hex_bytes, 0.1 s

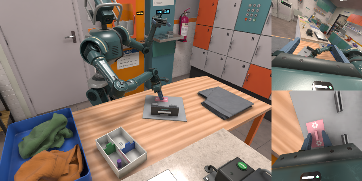R 177 662 1030, 34 94 -6, -18 0 -98, 34. L 204 199 1360, 11 7 -99, -97 -21 -12, 110. Base. Camera 1536, -1 50 86, 100 2 0

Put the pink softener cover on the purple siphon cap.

7FD801804800800800FFF800800800800800800000800800800
